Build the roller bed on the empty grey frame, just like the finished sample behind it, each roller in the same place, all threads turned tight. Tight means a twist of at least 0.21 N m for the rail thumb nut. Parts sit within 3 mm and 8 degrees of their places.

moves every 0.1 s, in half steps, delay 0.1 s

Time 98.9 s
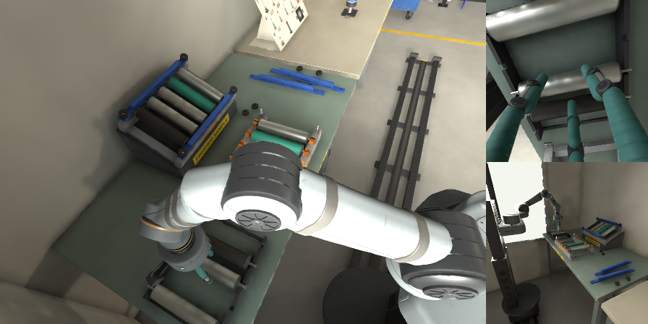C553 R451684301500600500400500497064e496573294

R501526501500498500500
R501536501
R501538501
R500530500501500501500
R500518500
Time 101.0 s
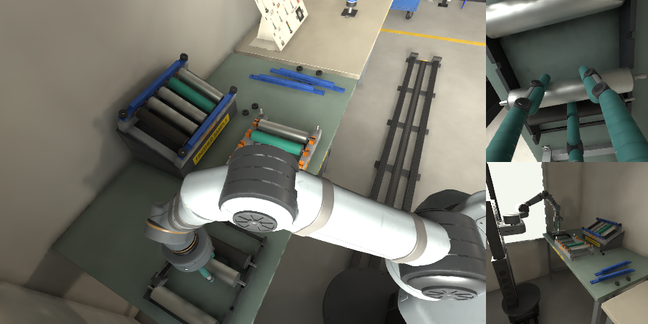C553 R452686303500600500400500496056e496573295

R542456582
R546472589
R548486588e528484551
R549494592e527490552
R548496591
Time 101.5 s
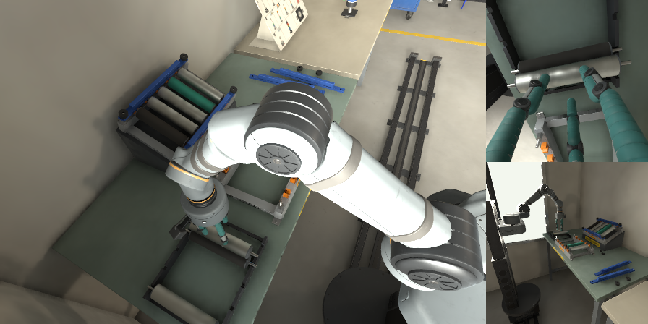C553 R463675325499600500400499496057e505562308

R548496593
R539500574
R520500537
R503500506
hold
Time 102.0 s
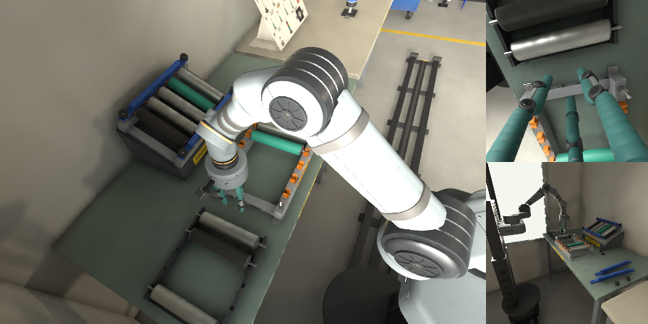C553 R474674345500600500400500496048e510561321

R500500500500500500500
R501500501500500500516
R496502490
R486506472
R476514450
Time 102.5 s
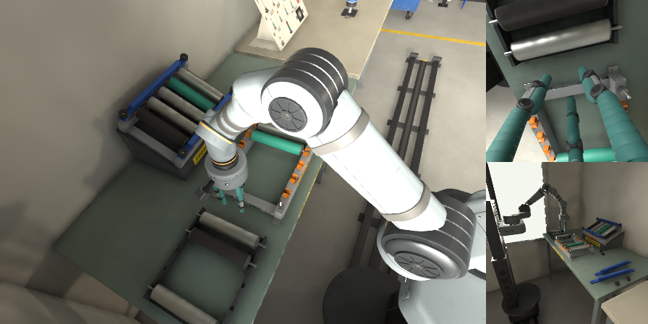C553 R473674344500600500400500496056e510561320

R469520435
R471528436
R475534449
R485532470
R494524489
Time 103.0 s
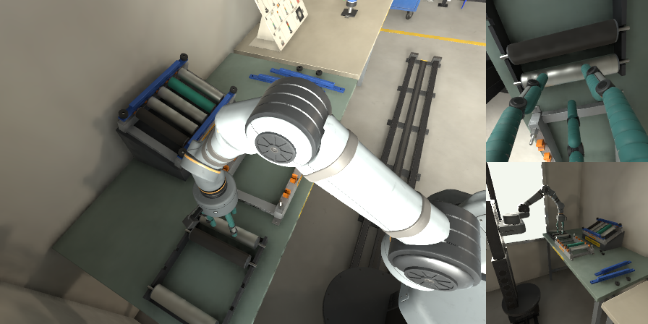C553 R466681329500600500400500496064e504565312

R499514499499500501500
hold
hold
hold
R501502501
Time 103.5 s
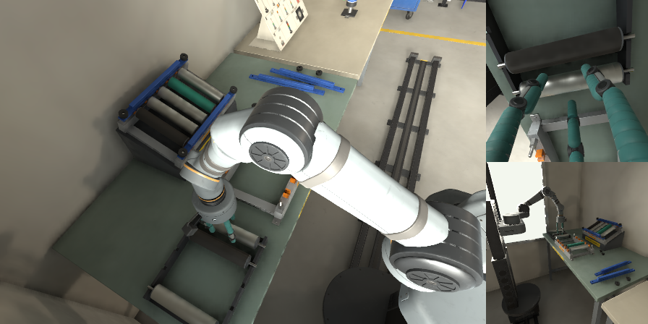C553 R466684327500600500400500496064e503567311

R500506503
R499510501
R499510501
R499508501
R499508501
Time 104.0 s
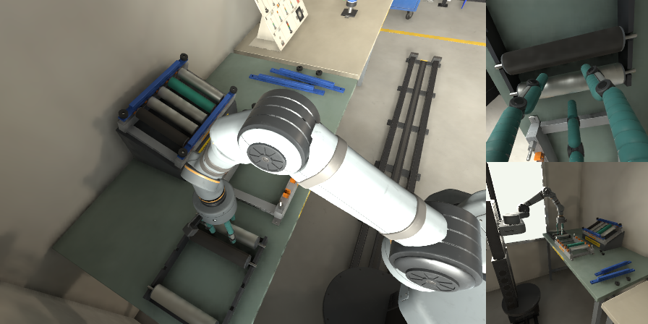C553 R465686328500600500400500496064e502569312

R499508501
R500508503
R500508503
R499510501
R500510500
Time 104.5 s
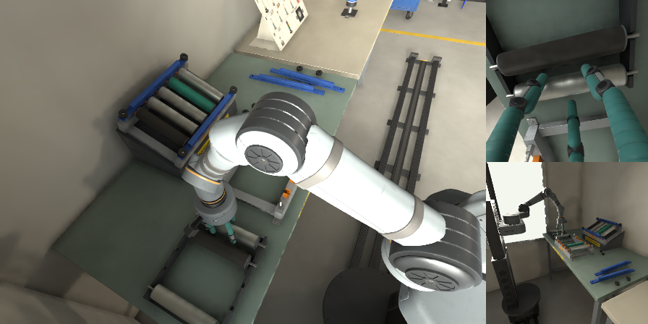C553 R465688328500600500400500496064e501570313

R500510500
R500510500
R500510500
R500510500
R500510500
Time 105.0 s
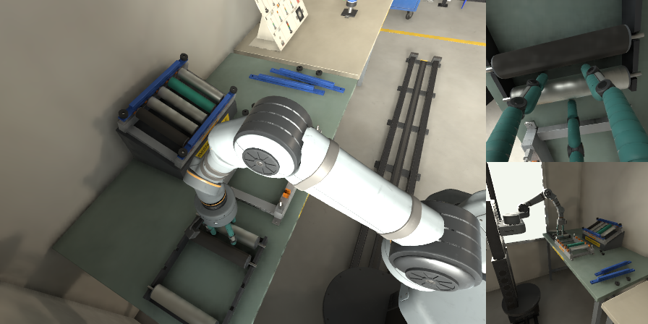C553 R465691328500600500400500496064e500572313

R500510500
R500510500
hold
hold
hold
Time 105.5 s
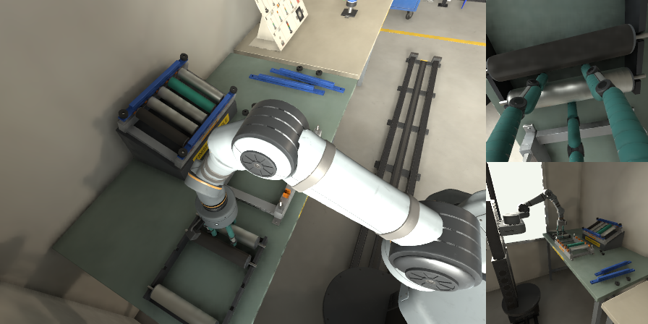C553 R465693328500600500400500496064e499574313

R501500499500500500484
hold
hold
hold
hold
hold
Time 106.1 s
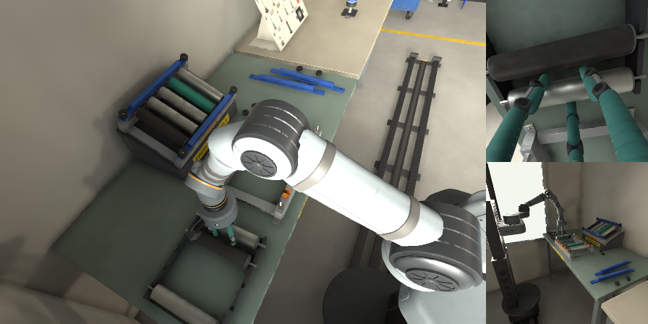C553 R465693328500600500400500496057e499574313

hold
hold
R501478501
R503454506
R514440528500500500490
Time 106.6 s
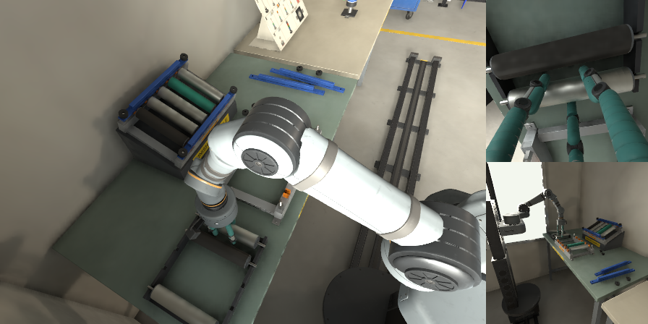C553 R465690328500600500400500496056e500573313

R528436551
R539448574
R546464586
R551476593
R552482595501500499500
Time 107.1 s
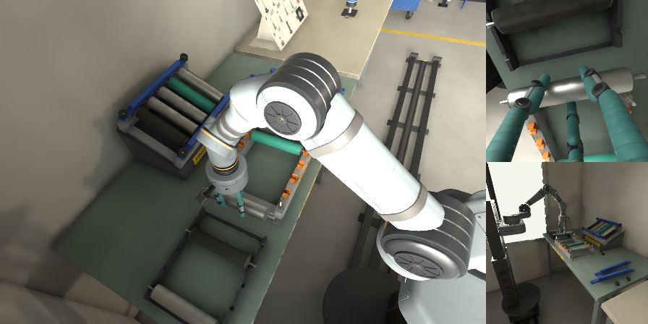C553 R475677346500600500400500496056e509563321

R552488592
R551492594
R551494593
R552494595
R552496595
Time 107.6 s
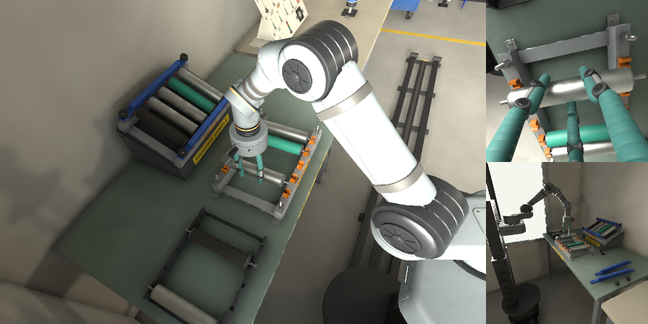C553 R489675372500600500400500496056e518561339

R549498592
R545512582
R537526565
R520530537
R506526511
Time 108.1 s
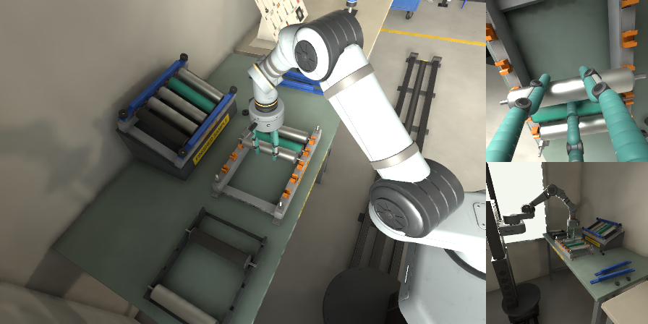C553 R500679394500600500400500496056e525566356

R500514497
R500502497
hold
hold
hold
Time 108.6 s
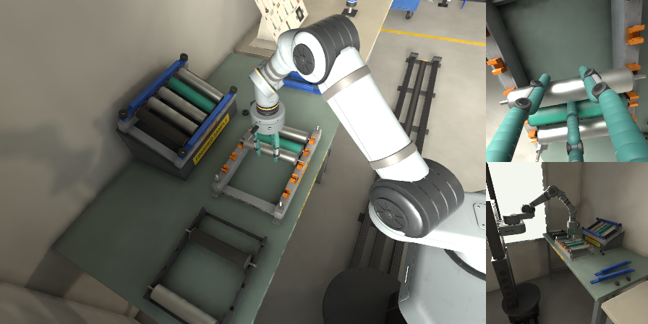C553 R501682394500600500400500496056e525568358

R499498499
R499502499
R497506500
R497506500
R497506500
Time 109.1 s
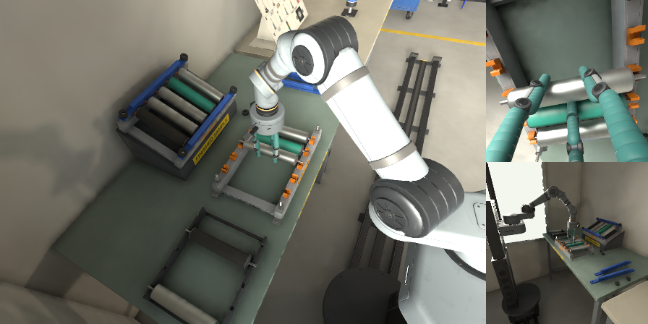C553 R500683394500600500400500496056e524569358

R499506501
R500508500
R500508500
R501508499
R500508500
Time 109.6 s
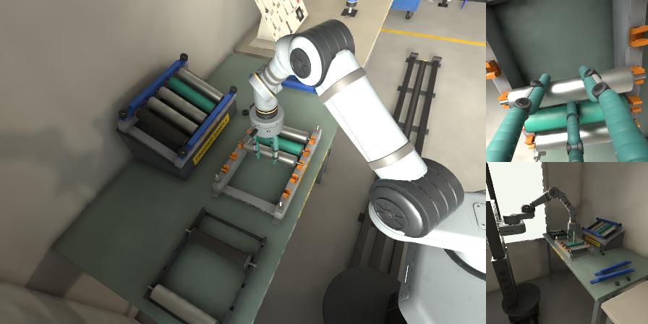C553 R500686395500600500400500496056e523571359

R500508500
hold
hold
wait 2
R501502499500500500510
R501502499500500500508
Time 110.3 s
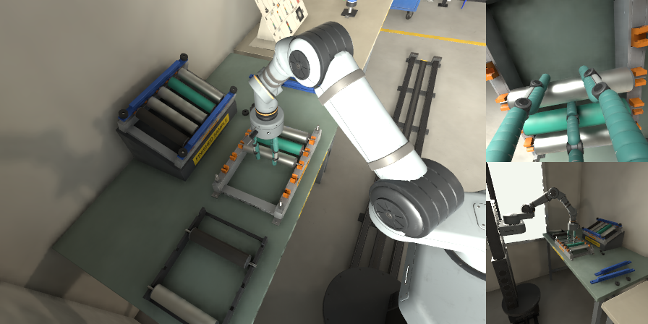C553 R500687395500600500400500496056e523572359

hold
hold
R499488499
R499466499
R492450486
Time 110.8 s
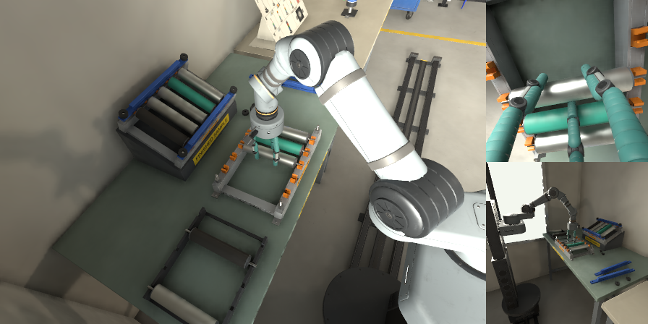C553 R500685394500600500400500496064e523571359

R480444460
R466452435
R455468418e479474431
R451484408e472486429
R451492405
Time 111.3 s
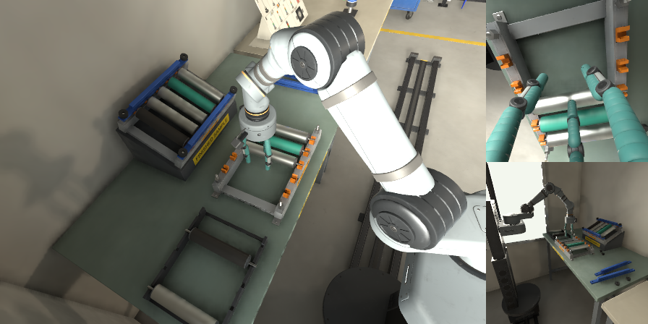C553 R492673379500600501400500496064e522562346

R451498408
R451502408
R448504405
R449504404
R449506404
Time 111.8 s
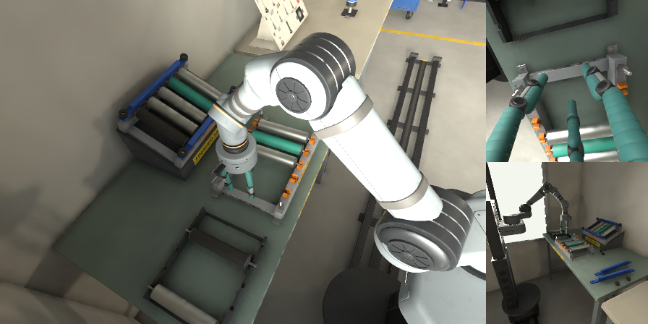C553 R478673353500600501400500496064e514560328

R451506408
R449504406
R449504406
R451504405
R451504405
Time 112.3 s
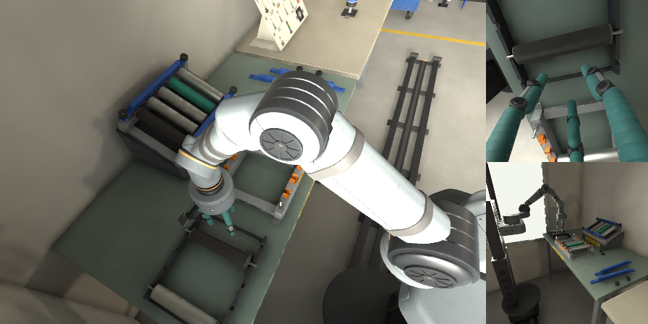C553 R465675326500600501400500496064e506562311

R449504406
R449506406
R449504407
R449504406
R449506406
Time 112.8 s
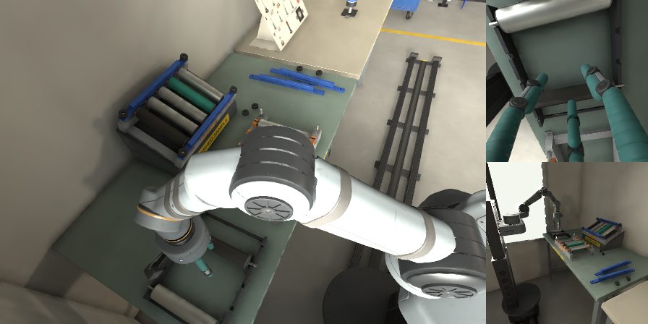C553 R451676300501600500400501496064e499567294

R449508406
R452514409
R456524419
R468530442
R482532473
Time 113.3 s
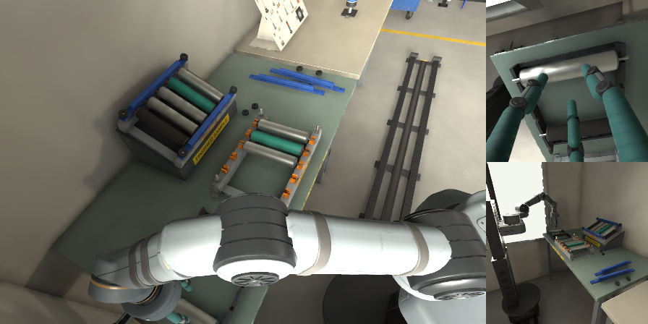C553 R439680276501600500400501496064e492579280

R494524494
R499510501
hold
R500500500
hold
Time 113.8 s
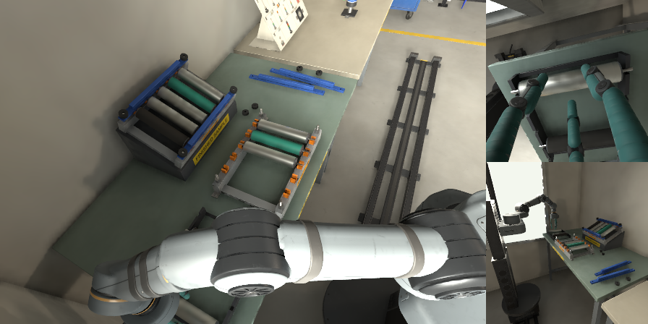C553 R438684274500600500400500496064e490584278

R499508501
R501520501
R501532501
R501538501
R500534500
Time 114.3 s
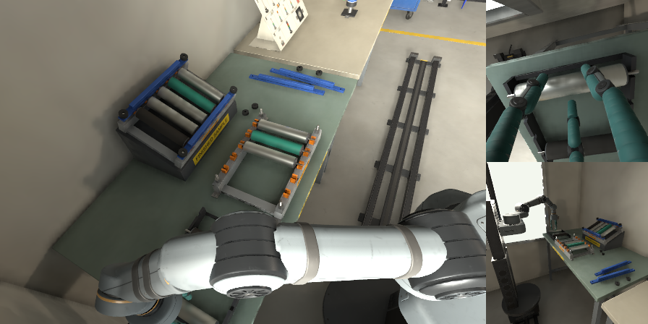C553 R438689274500600500400500496064e489587278

R500524500
R500512500
hold
R500502500
hold
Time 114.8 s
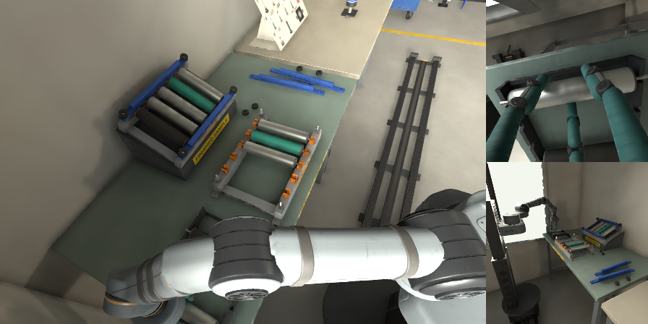C553 R438694274500600500400500496064e488590278

R500500500501502501484
hold
R500500500500500500500
R500500500
hold
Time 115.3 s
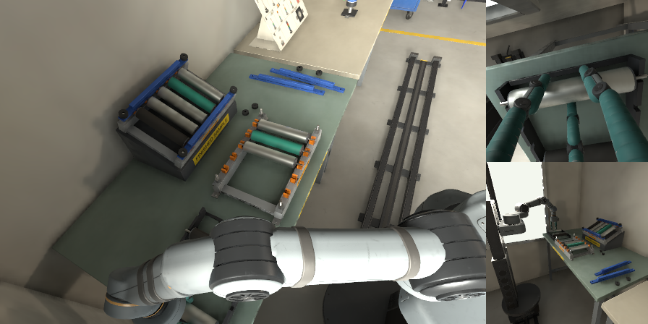C553 R438694274500600500400500497057e489590278

hold
hold
hold
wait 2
R501480501
R504460507
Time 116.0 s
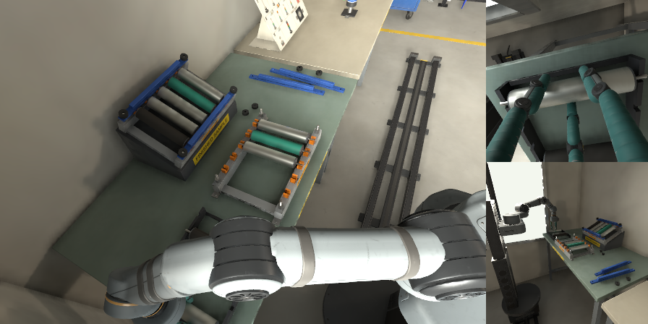C553 R438694274500600500400500496056e489590278

R517452534
R534454562
R544464584e527444544
R548478591
R549486589
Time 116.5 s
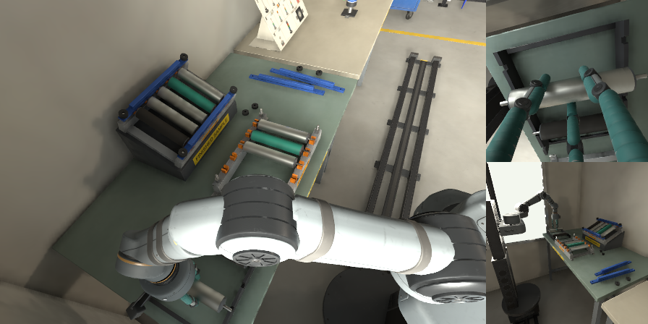C553 R445683289499600500400499497056e493577285

R548486591
R548486593
R549486592
R549486592
R549486592
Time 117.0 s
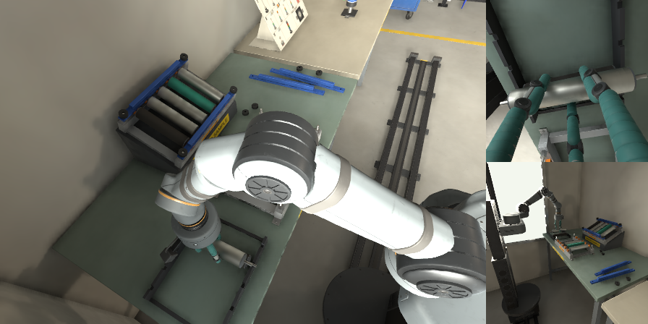C553 R458680314499600500400499497056e500567300

R549486592499500499500
R548488591
R549486592
R548486591501500499500
R549486592
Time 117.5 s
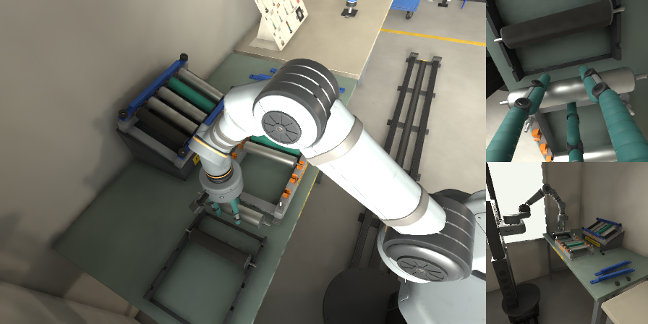C553 R471677340499600500400499496056e508562317

R549488592
R549488592
R548488591
R548492591
R546500589
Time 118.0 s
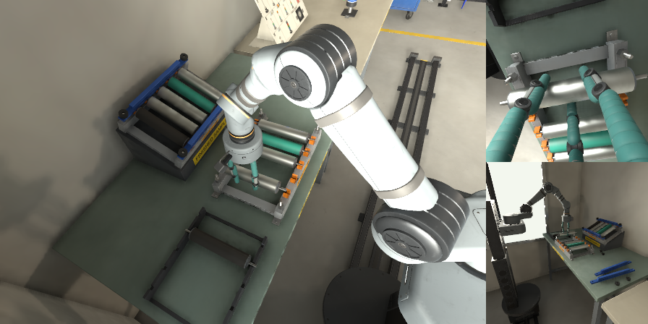C553 R485674365500600500400500496056e516560334

R541518578
R531532559e508532545
R518534533
R506528509
R500514500
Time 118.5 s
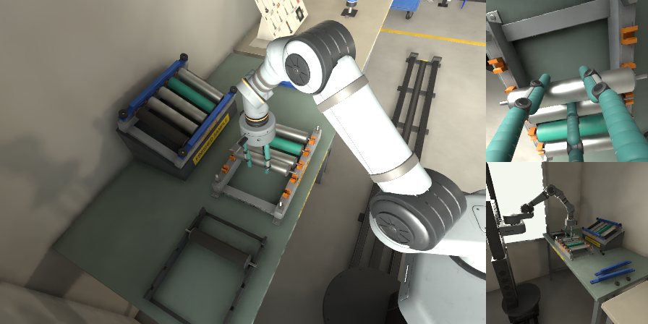C553 R493681382500600500400500496056e520566348

hold
R500498500
hold
hold
R500502497
R501506496
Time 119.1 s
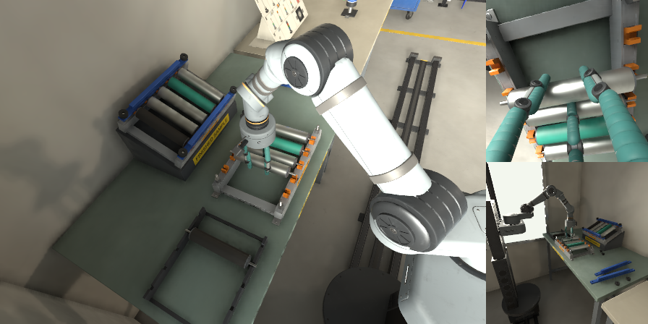C553 R493682382500600500400500496056e519567348

R503508497
R503508497
R503508497
R501508499
R500508500
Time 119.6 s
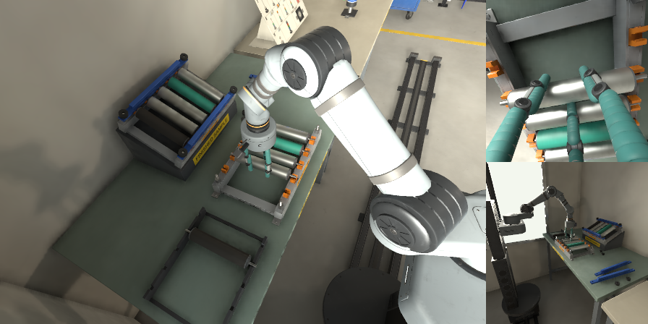C553 R493685381500600500400500496056e519568349

R500508500
R500508500
R500508500
hold
hold
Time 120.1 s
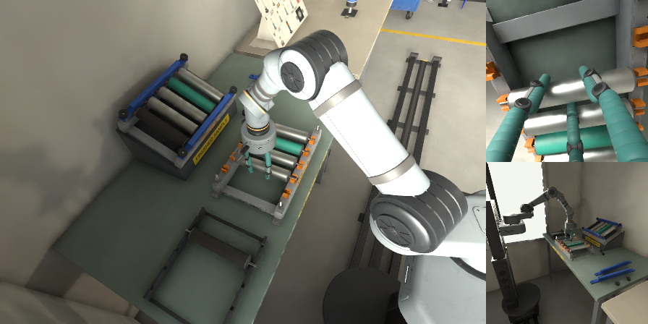C553 R493687381500600500400500496056e518570349

hold
R501502499500500500510
R501502499500500500508
hold
hold
R499488499
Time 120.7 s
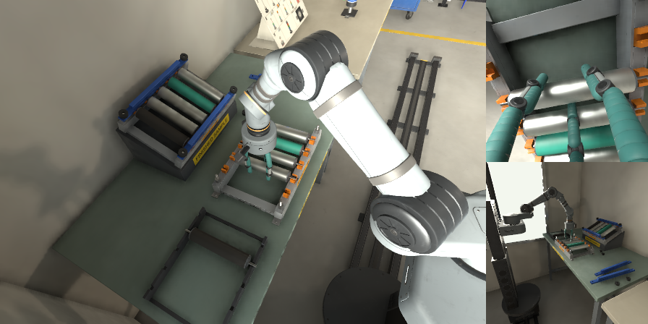C553 R493688381500600501400500496064e518570349

R499468499
R490450484
R479442462
R465450436
R455468418
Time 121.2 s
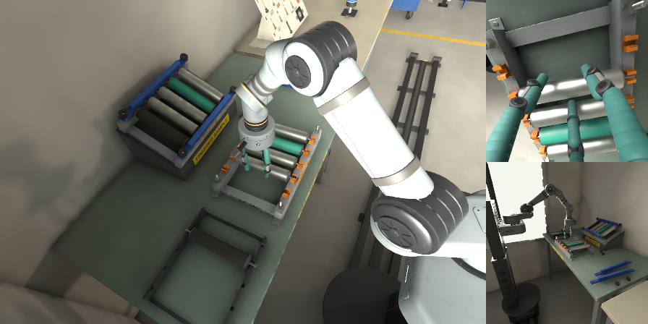C553 R491678377499600501400499496064e519564344

R449484409499500499500
R448494408
R449500409
R449506409
R449508409
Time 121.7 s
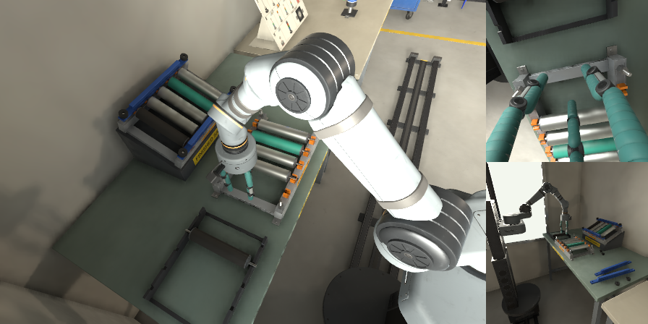C553 R478673353500600500400500496064e513560326

R448508408
R448508408
R449510409
R451516414
R456528425
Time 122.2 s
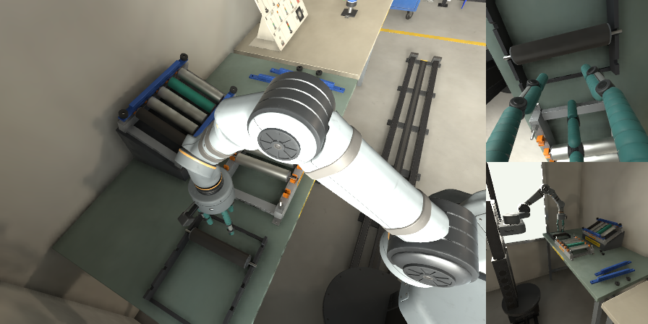C553 R464676327500600500400500496064e505563310

R469534446500500500500
R486532474
R496522493
R500510500
hold
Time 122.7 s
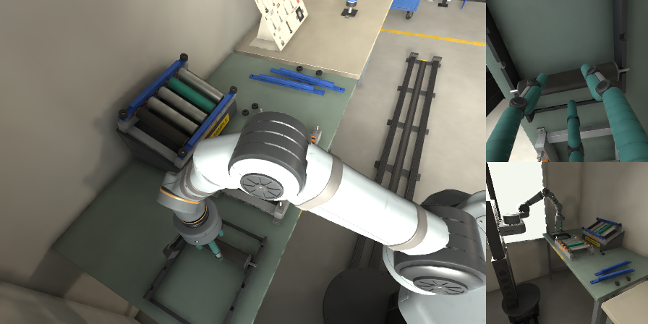C553 R457683315501600500400501497064e499570303

hold
R503512500
R506526500499500501500
R506536500
R503538500
